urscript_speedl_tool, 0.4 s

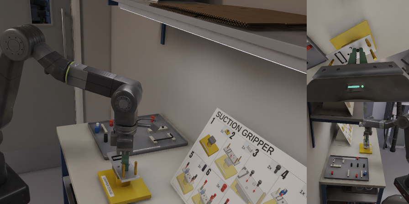R -56 548 796, 1 100 0, 4 0 -100, 9. Base. Camera 644, 2 38 92, 100 -6 0

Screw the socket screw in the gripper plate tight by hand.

speedl(in_tool([0.000, 0.000, 0.000, 0.00, 0.00, -0.01]), a=5)
rq_move(200)
set_base([0.000, 0.000, 0.000])
